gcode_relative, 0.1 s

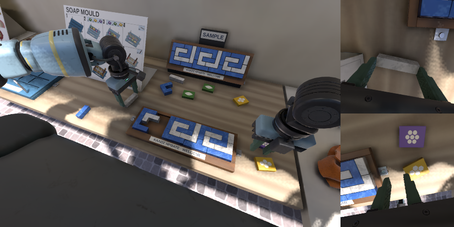R 422 -166 933, 0 0 -100, 1 -100 0, 25. L 497 343 892, 1 0 -100, -98 17 -1, 78. Base. Head 21 53. Camera 173 27 1327, 56 21 -80, 36 -93 0

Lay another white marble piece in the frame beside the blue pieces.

T2 G91 G1 X-1.0 Y-3.2 Z12.1 A0.0 B0.0 C0.0 S68.3
